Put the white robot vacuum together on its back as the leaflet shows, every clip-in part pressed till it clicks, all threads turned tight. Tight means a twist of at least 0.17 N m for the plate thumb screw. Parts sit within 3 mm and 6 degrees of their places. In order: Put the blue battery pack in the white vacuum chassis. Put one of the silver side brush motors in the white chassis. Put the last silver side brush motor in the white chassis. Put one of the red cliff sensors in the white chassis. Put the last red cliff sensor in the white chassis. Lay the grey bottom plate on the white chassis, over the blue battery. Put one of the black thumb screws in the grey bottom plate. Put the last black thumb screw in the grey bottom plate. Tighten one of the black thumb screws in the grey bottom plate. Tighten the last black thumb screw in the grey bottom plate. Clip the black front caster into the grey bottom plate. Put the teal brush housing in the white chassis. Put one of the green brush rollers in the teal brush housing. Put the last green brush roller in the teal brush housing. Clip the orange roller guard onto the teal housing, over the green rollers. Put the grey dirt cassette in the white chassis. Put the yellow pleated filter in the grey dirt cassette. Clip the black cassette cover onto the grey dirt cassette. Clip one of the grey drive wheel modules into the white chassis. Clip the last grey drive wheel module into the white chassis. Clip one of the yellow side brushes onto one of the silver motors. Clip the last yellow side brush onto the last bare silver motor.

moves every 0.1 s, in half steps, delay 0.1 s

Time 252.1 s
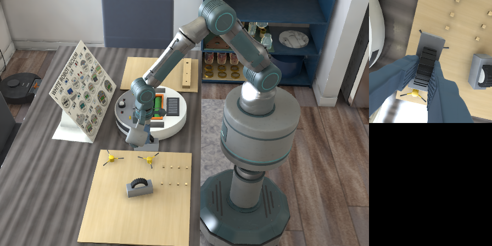C542 R469805555500600498499498400019e530682587

R510496641503498499500
R510500637503498499500
R508506625
R506514593503498499500
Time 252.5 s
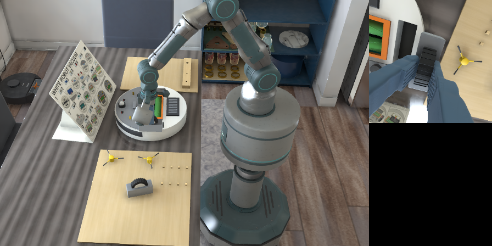C542 R472804583500600498500498400019e534676600

R503520556
R498516523
R497508507
hold
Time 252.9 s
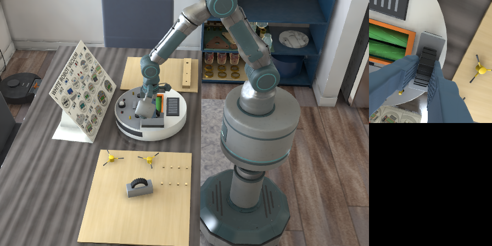C542 R473807593500600499501499400019e534676606

hold
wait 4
R496510498
R495518497499500502500
R495524497
